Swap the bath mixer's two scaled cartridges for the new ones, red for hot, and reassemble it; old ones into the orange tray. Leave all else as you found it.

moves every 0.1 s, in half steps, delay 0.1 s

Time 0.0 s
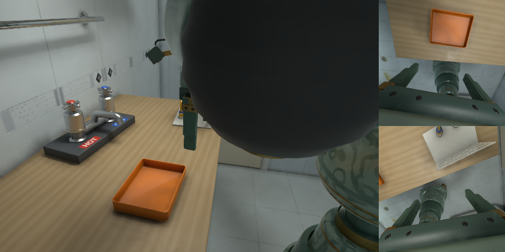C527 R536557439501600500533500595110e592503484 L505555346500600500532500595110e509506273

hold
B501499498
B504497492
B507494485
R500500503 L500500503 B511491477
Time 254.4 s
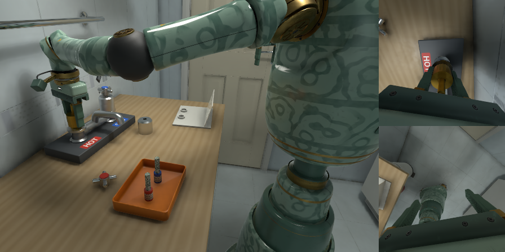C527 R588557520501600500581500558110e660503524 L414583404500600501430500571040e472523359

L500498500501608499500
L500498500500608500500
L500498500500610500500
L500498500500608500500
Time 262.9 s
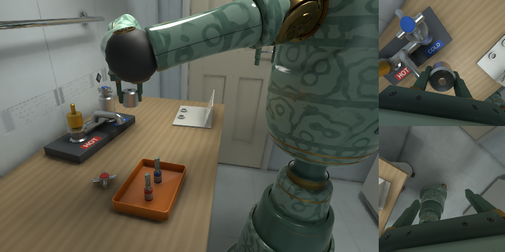C527 R588557520501600500581500558110e660503524 L447569426495599514591499541051e473518349

L422458450499466501500
L417468446499466501500
L416476444499466501500
L422486447500466500500
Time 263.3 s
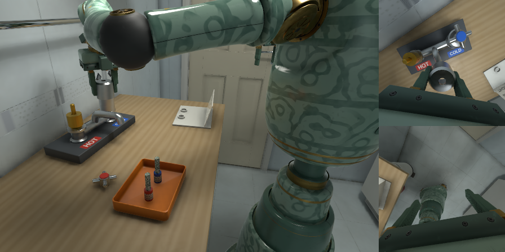C527 R588557520501600500581500558110e660503524 L430561415492599512578499562051e473514347

L429494453500466500500
L445502465499472501500
L460504476499480501500
L476506484499490501500
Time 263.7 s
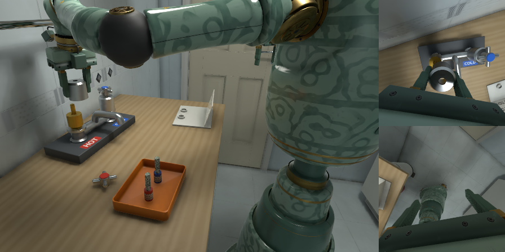C527 R588557520501600500581500558110e660503524 L417560407491599510564498577051e473514349

L488506492
L496506496
hold
hold
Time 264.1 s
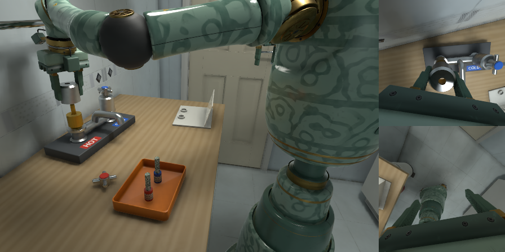C527 R588557520501600500581500558110e660503524 L414561404490599509560499580051e472515350

hold
L503504500
L503512500
L501524499
L501536499
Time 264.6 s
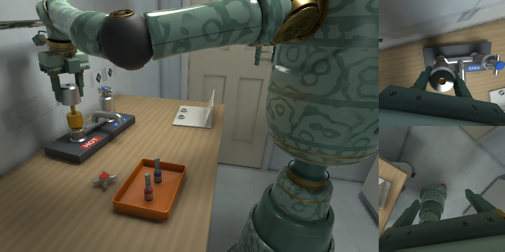C527 R588557520501600500581500558110e659503524 L414563404490599509560499580051e472515350

L500556500
L500572500
L500568500
L501554499
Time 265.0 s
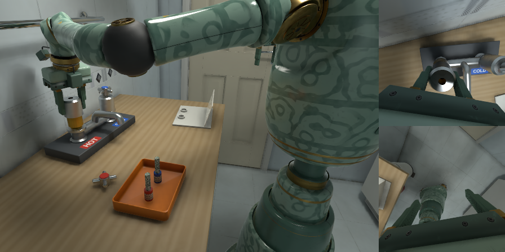C527 R588557520501600500581500558110e660503524 L414576405490599509560499580051e473520351

L501538499
L501528499
L500520500
L501526499
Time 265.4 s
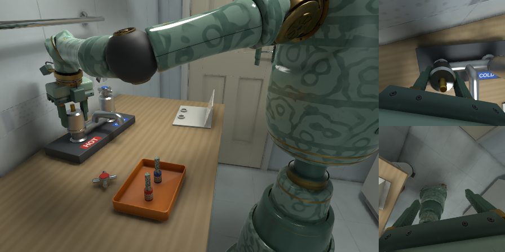C527 R588557520501600500581500558110e660503524 L414582404489599510560499580051e474522351

hold
L501526499
hold
hold
L501510499
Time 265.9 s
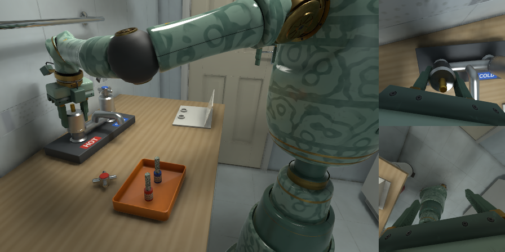C527 R589557520501600499581500558110e659503524 L414582405489599510560499580050e474522351

L501498499
L501494499
hold
hold
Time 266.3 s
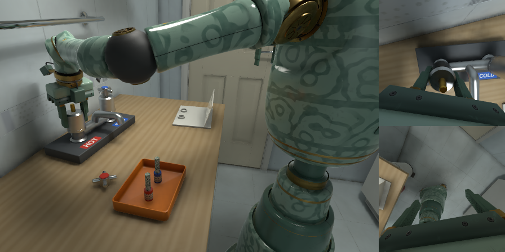C527 R588557520501600500581500558110e659503524 L414582405489599510560499580050e474522350

hold
L501494499500500500522
hold
hold
hold
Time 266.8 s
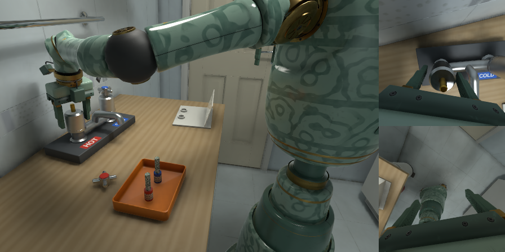C527 R588557520501600500581500558110e660503524 L414581404489599510560499580072e474521350

L501500501
L500490500
L501478499
L501460499
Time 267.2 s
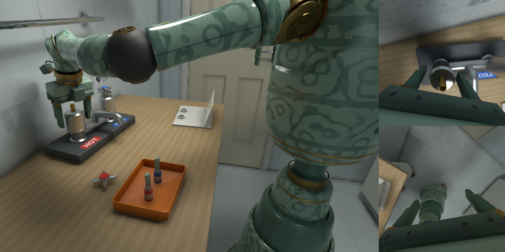C527 R588557520501600500581500558110e659503524 L414580404489599509560499580072e474520350

L501446501
L500436500
L504436496500500500484
L521454473500498500500
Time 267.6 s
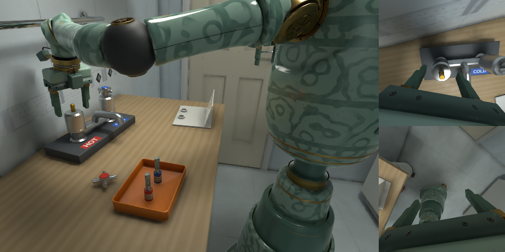C527 R588557520501600500581500558110e659503524 L414570404489599510560499580072e473517349

L539480449500494500500
L551510436501492501500
L554532433501490501500
L554544433501490501500
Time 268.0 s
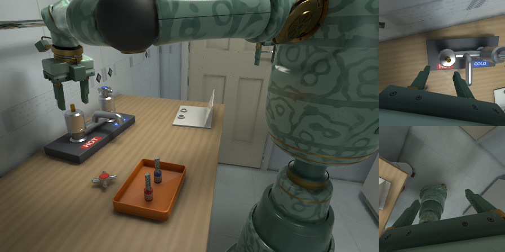C527 R588557520501600500581500558110e659503524 L422567394487599509556500583056e478497335

L554548433503488503500
L551550433503488503500
L550554435503488503500
L550556437503488503500
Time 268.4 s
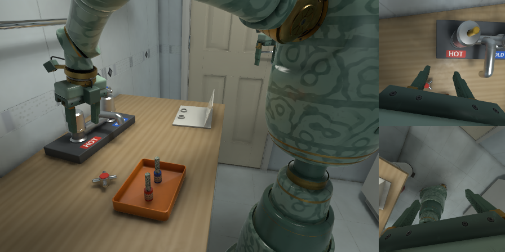C527 R588557520501600499581500558110e660503524 L433577380484598510549499587056e484482331

L549556439503488503500
L545550443501488501500
L540546452500488500500
L530538463500492500500
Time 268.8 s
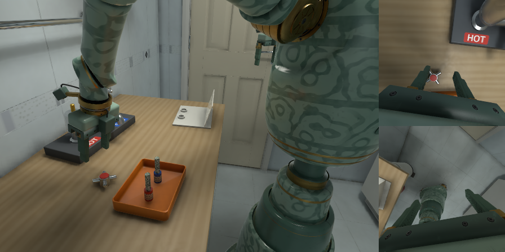C527 R588557520501600499581500558110e660503524 L442589368481598510541499591056e486479330

L521528476500494500500
L512518487
L507510493
hold
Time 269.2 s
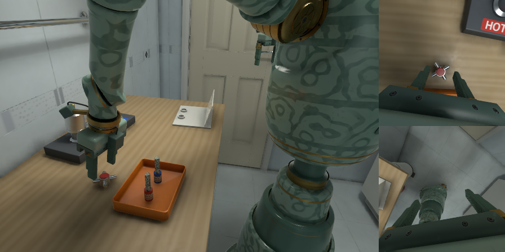C527 R588557520501600500581500558110e660503524 L446594363481598509537499593056e486480330

hold
L500500500
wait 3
L501516499
L501532499
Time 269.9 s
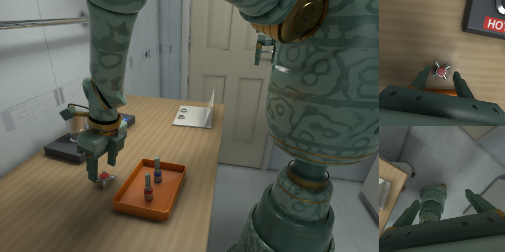C527 R588557520501600500581500558110e660503524 L446595363481598509537499593056e486480330

L500538500
L500532500
L500522500
L500512500
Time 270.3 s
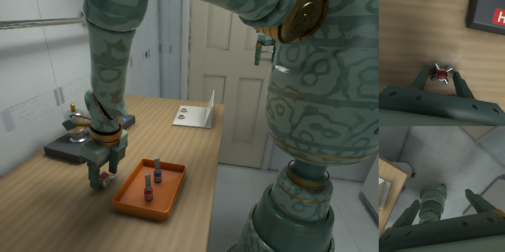C527 R588557520501600500581500558110e659503524 L446603363481598509537499593056e483487331

hold
hold
hold
L500500500499502501460
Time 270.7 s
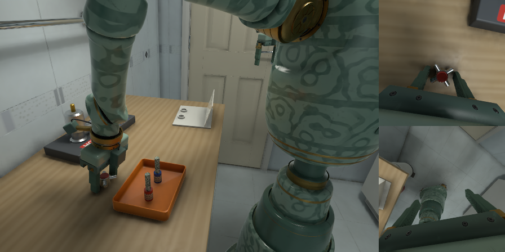C527 R588557520501600500581500558110e660503524 L446604363481598509537499593056e483488331

L500500500499502501460
L501500499500500500460
L501500499501500499490
L501494499500500500490
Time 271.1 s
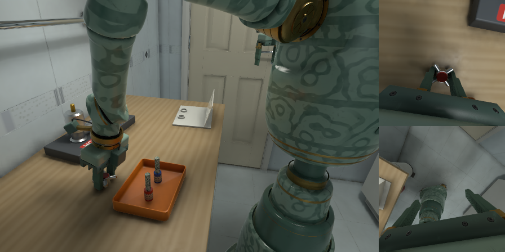C527 R588557520501600500581500558110e660503524 L446604363481598509538499593034e483488331

L500486500500500500490
L497468503500502500500
L496450507500508500500
L488434516500516500500
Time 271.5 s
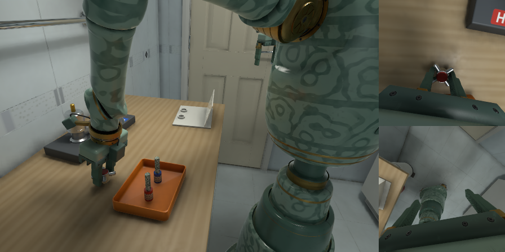C527 R588557520501600500581500558110e659503524 L446599363481598509539499592034e484485331

L481426528500522500500
L470424540500526500500
L462426549501528499500
L457432555501528499500
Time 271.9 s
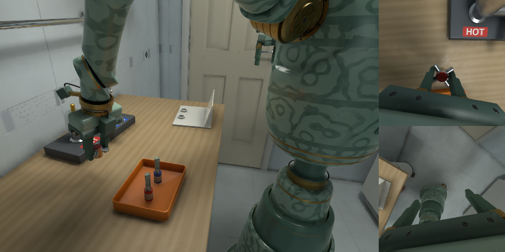C527 R588557520501600500581500558110e659503524 L441584370482598511554500584034e487477330

L454440561501528501500
L450446563501528501500
L449450564500526500500
L450454565500526500500
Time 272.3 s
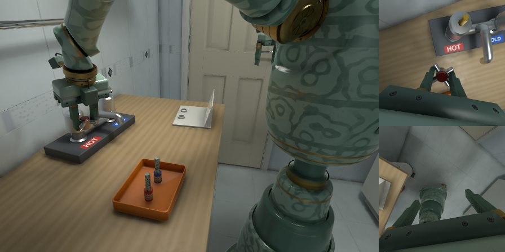C527 R588557520501600500581500558110e659503524 L430570384486598516572499570034e484482331

L448460568500528500500
L446466567501528501500
L449476561500526503500
L458486551500524503500e473612551
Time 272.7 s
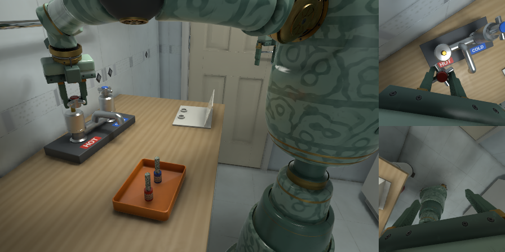C527 R588557520501600500581500558110e660503524 L420563397490598519583498556034e478496335

L468496539499518501500
L481502528499512501500
L491508513
L496506504
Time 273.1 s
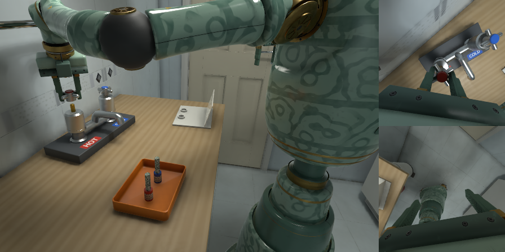C527 R588557520501600500581500558110e659503524 L414563404492598520589499545034e474514345

L499504501
hold
hold
hold
hold
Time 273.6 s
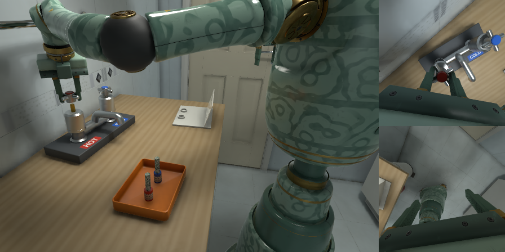C527 R588557520501600500581500558110e660503524 L414564405491598520589499545034e474515347

L501508499
L501518499
L501520499
L501516499
L500508500
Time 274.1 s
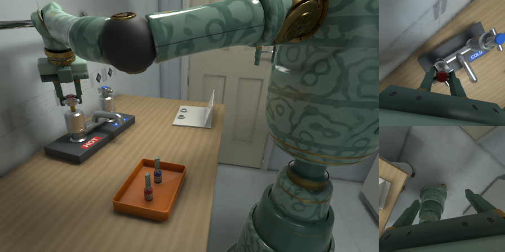C527 R588557520501600500581500558110e659503524 L414567405491598520589499545034e474516346

L500502500
hold
hold
L500514500
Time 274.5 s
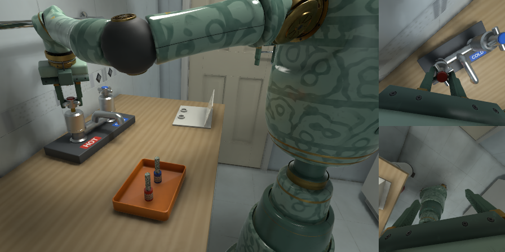C527 R588557520501600500581500558110e659503524 L414568405491598520589499545034e474516347

L500526500
L500528500
L501524501
L500526500
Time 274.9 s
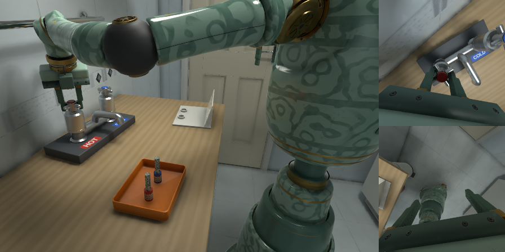C527 R588557520501600500581500558110e659503524 L414571405491598520589500546034e474517347

hold
hold
L501510501
L501498501
L501494501
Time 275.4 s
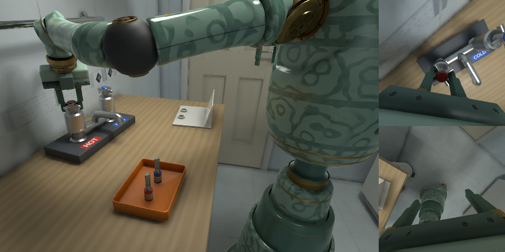C527 R588557520501600499581500558110e659503524 L414571405491598519589499546034e474517347

hold
hold
L501494501503500500522
hold
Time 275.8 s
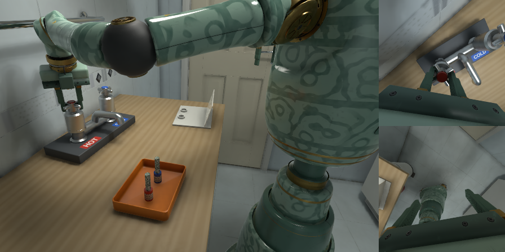C527 R588557520501600500581500558110e659503524 L414570405491598519589499545049e474517347

hold
L500500500501500501500
hold
L500492500
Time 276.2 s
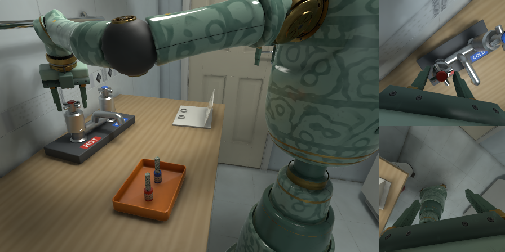C527 R588557520501600500581500558110e660503524 L414570405491598520589499546056e474517347

L501482499
L501470499
L504460498
L520450496
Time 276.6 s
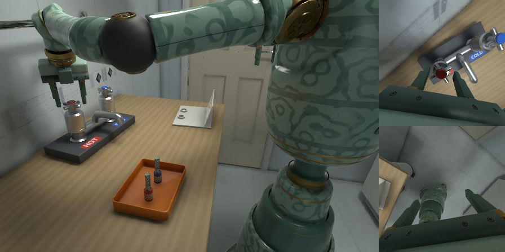C527 R588557520501600500581500558110e660503524 L414564405491598520589499545056e474515346

L539448492499500499500
L562454488493500496500
L578464484487500494500
L585472479482500490500
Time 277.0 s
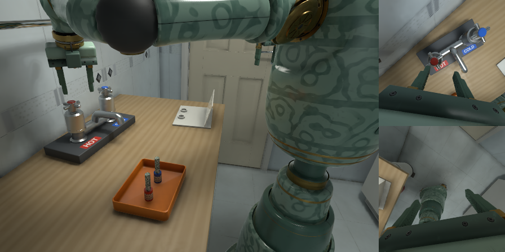C527 R588557520501600500581500558110e659503524 L426555402492599515589500546056e476503338

L588478479479500487500
L582484482481500488500
L573490484487502491500
L557494487493500493500
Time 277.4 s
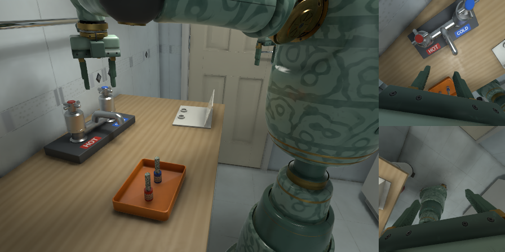C527 R588557520501600499581500558110e659503524 L441551399498600503589500546056e478496335

L540498490
L525502496
L513504498
hold
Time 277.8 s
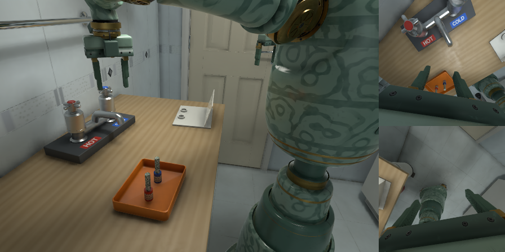C527 R588557520501600500581500558110e659503524 L448551398500600501589499546056e481489333

hold
L501500499
hold
hold
